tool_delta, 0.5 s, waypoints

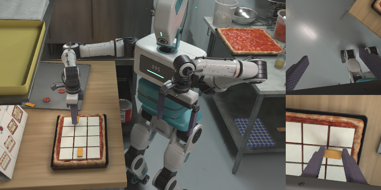R -259 1037 1201, 0 100 1, -6 -1 100, 43. L 176 810 933, 0 100 0, -78 0 63, 128. Base. Camera 1114, 4 59 81, 100 -7 0

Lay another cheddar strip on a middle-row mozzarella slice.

R475392505501500494499 L500500500500500500500 B500500500
